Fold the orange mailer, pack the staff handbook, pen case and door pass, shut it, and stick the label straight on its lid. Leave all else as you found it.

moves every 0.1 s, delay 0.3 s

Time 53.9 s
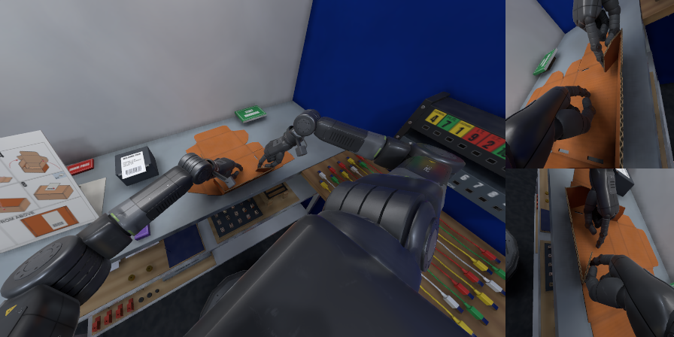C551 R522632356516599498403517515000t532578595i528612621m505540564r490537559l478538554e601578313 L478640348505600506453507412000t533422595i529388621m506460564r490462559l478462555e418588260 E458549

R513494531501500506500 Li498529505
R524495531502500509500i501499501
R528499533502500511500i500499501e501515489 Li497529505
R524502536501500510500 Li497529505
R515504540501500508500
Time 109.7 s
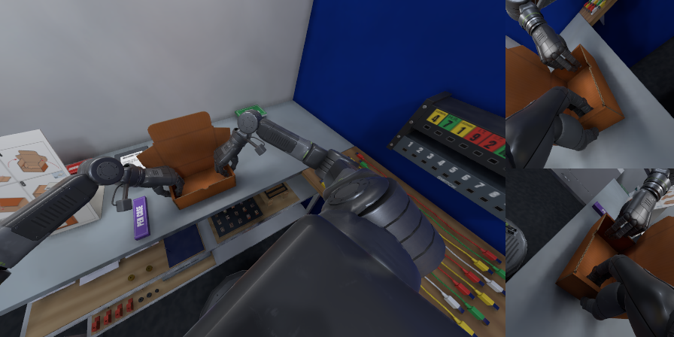C551 R476632351500600508413504452006t514534624i523555624m506555624r490544555l478541551e563601331 L431632326497600507416502446005t514464624i523444624m506443625r490456555l478458551e389577238 E458549

R500500499t500505499i500499500m500499500 L499500499t501496499i500502500m500503499
R500499499t500501500i500501500m500499500 L499499499t501500500i500501500m500501500
R500498499t500499500m500501500 L499498499t500501500i500499500m500499500
R500497499t500498500i500502500m500502500 L499496499t500502500i500498500m500498500
R501494499t500498500i500503500m500503500 L499493498t500502500i500497500m500497500
R501489499t500497500i500503500m500503500 L500489498t500503500i500497500m500497500
R500483499t501492500i500509501m500511500r500500503l500499501 L501483499t500508500i500491500m500490499r500502504l501502502
R500477499t501488500i500515501m500516501r500497506l501498505 L501477499t500513500i500485501m500486500r500501504l500501503
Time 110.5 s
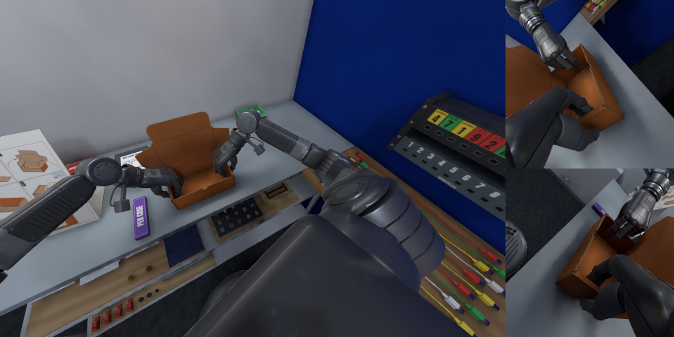C551 R476632351500600507413503452010t514532625i523557624m506557624r490544555l478541551e563601331 L431631326498600507416502445009t514466624i523442625m506441626r490456555l478458551e388576237 E458549

R500470499t501484500i500520501m500519501r500498504 L500471499t501517500i500481501m500483500r500502507l501502506
R501466498500501500500t500482500i500521501m500519501r500498506 L498468496t501518500i500480500m500483500r500501503l500501504
R508470492500508501500t500481500i500520500m500519500r500500504l500500502 L490477482t501518500i500482500m500483500r500503504e488487485
R517476487500515501500t500481500i500518500m500519500l500500502 L479490467499501500500r500502503l500500502e482493471
R524483495500518501500t501483500i500516500m500518500r500500502 L469500463498504500500t500507500m500493500r500501503e483500468
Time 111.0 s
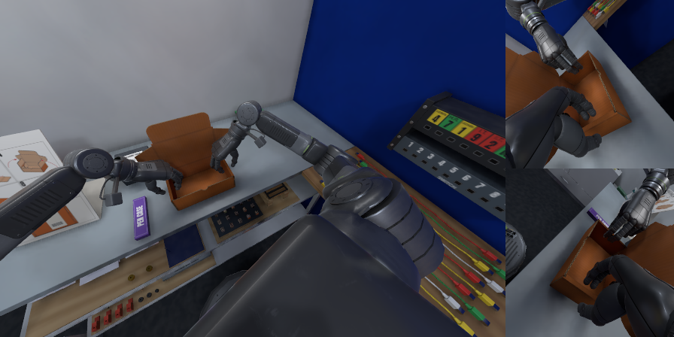C551 R476621351500600507412503452043t515518625i523576625m506576625r490541560l479539555e562597334 L431620326498600507416502445042t515481624i523425626m506424625r490458561l478460555e387570237 E458549

R526487508500519501500t501484498i500511500m500516500r500500502l501500502 L463503467498509499500e489504475
R526493520499519501500i500507499 L458505474497513499500r500499502l501500501e494504484
R524496525499519501500i500504499r500499501 L456506479496514499500e497502492
R522498528499519502500i500503499l500500501 L455510485496514500500l500500501
R520498528500519502500 L459510491496512500500l500501501
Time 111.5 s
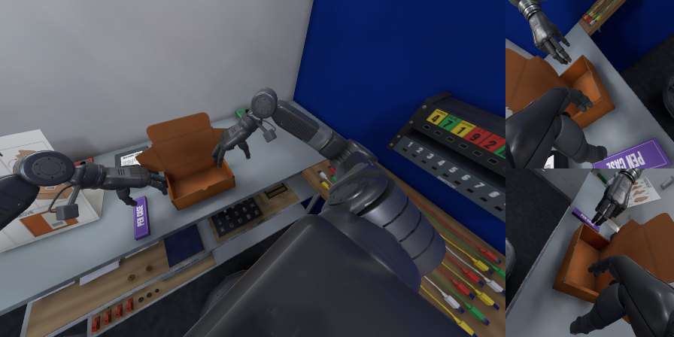C551 R486611352500600508403501478096t515491624i523602626m506604626r490541565l479539558e577590331 L417617312499600506412501453072t515497625i523410626m506410625r490460565l478460558e380570224 E458549

R520500529500519501500 L474507495498508500500
R519501529500519501500e509497494 L491502498499503500500
R518501530500519501500e506500495
R516501529500519501500
R515501530500519501500
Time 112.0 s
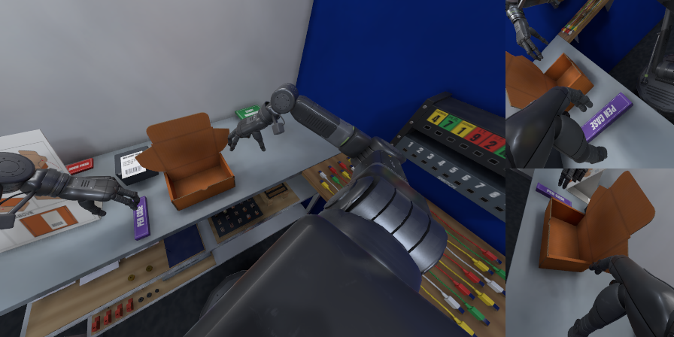C551 R498611366499600506401499512096t516487623i523605624m506606625r490540566l479539559e586586326 L399621306500600501404501471072t515497625i523410626m506410625r490460566l479461560e381571225 E458549

R515502531500520501500
R514502531500519501500
R513502531500519501500
R512502532500519501500
R512503532500519501500
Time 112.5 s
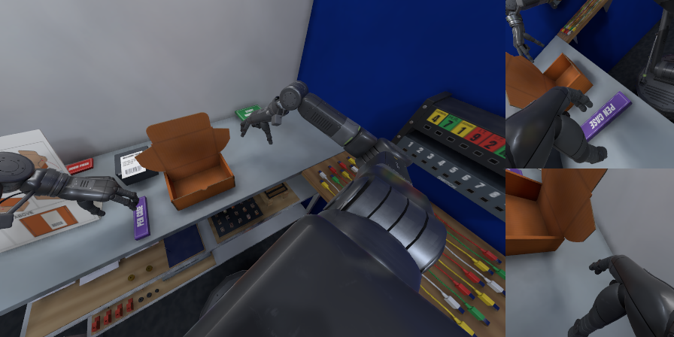C551 R506612383499600505411497545096t516487623i523606624m506606625r490540566l479539559e587586325 L399621306500600500404500471072t515497625i523410626m506410625r490460566l479461560e380571226 E458549

R510503532501519501500
R509504533501519501500
R508504533500519501500
R508504533500520501500
R506504533500519501500
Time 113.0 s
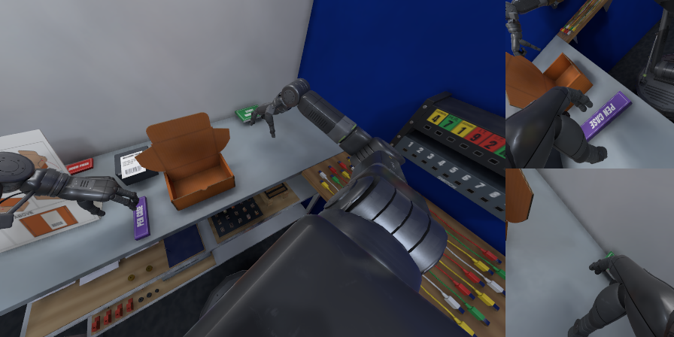C551 R512614400498600505431495573096t516487623i523606624m506606625r490540566l479539559e582587328 L399621306500600500404500470072t515497625i523410626m506410625r490460566l479461560e380571226 E458549

R503505534500518501500
R499507540501515501500
R496508542501510500500
R496505528501505500500
R498501510
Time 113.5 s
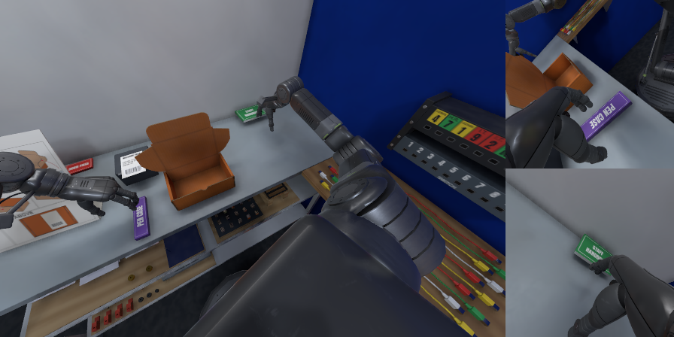C551 R515618418498600504459495591096t516487623i523606624m506606625r490540566l479539559e569590334 L399621306500600500404500470072t515497625i523410626m506410625r490460566l479461560e380571226 E458549

hold
hold
hold
hold
L500500499
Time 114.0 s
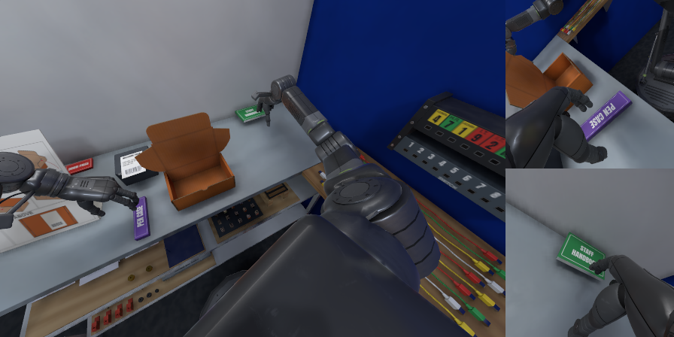C551 R514620428498600505465495594096t516487623i523606624m506606625r490540566l479539559e563590337 L399621306500600500404500470072t515497625i523410626m506410625r490460566l479461560e380571225 E458549

R500497497
hold
hold
hold
hold
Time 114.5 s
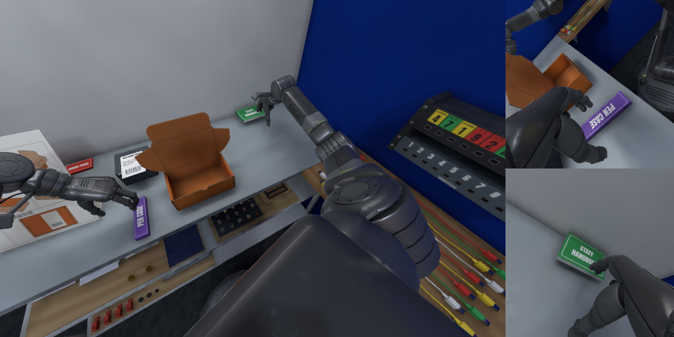C551 R514620428498600505465494594096t516487623i523606624m506606625r490540566l479539559e563590337 L399621306500600500404500470072t515497625i523410626m506410625r490460566l479461560e381571225 E458549

B500496503
B499486512
B498472525
B497460535
B497454538
